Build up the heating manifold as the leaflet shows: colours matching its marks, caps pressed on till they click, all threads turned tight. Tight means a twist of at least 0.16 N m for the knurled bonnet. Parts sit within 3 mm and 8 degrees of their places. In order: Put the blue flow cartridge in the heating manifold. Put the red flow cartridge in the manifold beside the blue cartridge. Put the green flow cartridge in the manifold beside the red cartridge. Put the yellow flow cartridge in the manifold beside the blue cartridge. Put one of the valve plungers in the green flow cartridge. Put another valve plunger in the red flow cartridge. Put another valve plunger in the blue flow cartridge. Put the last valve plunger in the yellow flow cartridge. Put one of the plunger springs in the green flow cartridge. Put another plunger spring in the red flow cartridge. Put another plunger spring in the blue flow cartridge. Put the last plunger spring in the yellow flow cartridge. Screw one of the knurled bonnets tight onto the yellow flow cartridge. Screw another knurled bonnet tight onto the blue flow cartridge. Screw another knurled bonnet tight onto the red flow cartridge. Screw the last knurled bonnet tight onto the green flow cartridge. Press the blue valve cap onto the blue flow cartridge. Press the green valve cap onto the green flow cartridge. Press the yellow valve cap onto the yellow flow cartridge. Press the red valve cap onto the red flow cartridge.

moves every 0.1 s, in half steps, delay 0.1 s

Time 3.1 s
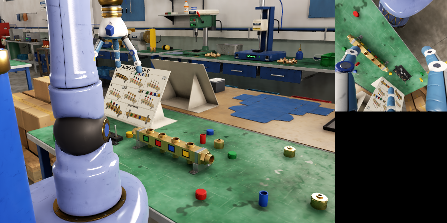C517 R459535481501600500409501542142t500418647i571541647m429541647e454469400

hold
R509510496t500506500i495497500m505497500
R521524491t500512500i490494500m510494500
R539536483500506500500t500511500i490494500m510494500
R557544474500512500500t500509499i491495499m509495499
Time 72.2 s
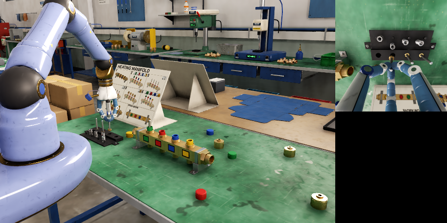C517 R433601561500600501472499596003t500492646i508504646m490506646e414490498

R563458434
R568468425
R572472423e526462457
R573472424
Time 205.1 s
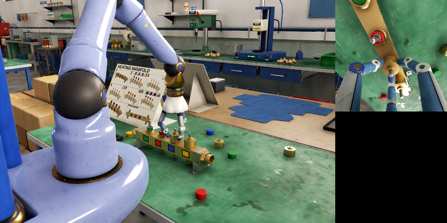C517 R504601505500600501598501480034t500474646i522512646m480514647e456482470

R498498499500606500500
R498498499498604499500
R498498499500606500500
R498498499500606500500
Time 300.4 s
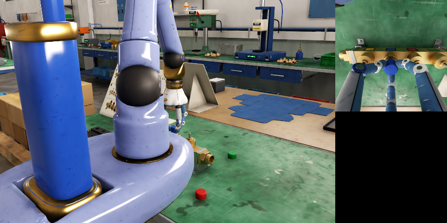C517 R504594505499600500471500596024t500480645i516510646m482511645e485463466

R500520500
R501520498
hold
R500514500
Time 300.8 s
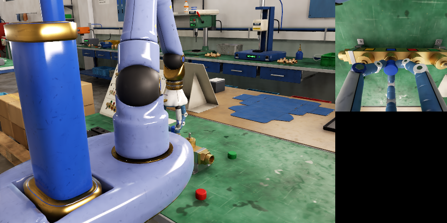C517 R504595505500600500471499596024t500480645i516510645m482511645e485463467

R500508500
R500502500
R501500498
R501500498
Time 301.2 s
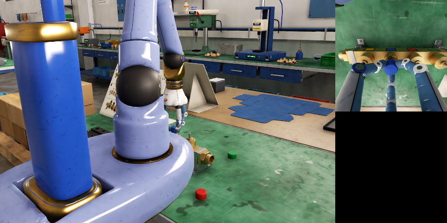C517 R504595505499600500471500596024t500480645i516509645m482511645e485463467

hold
hold
R500498500
R500494500
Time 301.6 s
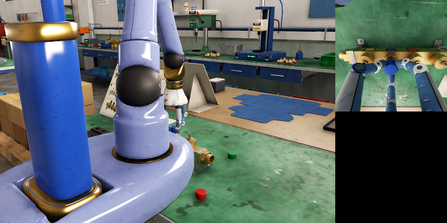C517 R504595505499600500471500596024t500480645i516509645m482511645e485463466

R500492500
R500490500
R500500500
hold
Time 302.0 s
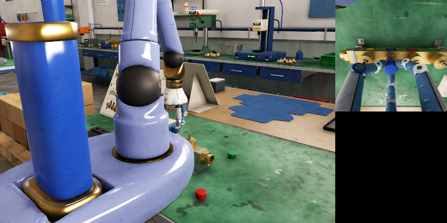C517 R504594505499600500471500596024t500480645i516509646m482511645e485463466

hold
hold
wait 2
R500498500t500518491i477487485m522487486
R500496500t500503499i495497499m504497499
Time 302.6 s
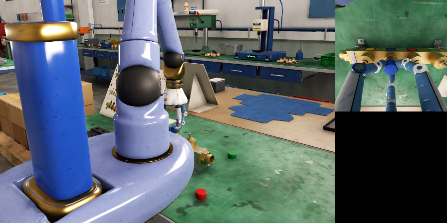C517 R504594505500600500471500596024t500480645i516509646m482511645e485463466

Rt500499500i501500500m499500500
R501494498t500499500i501500500m499500500
R501486498t500499499i501501499m499501499
R503476499t500498499i501501499m499501499
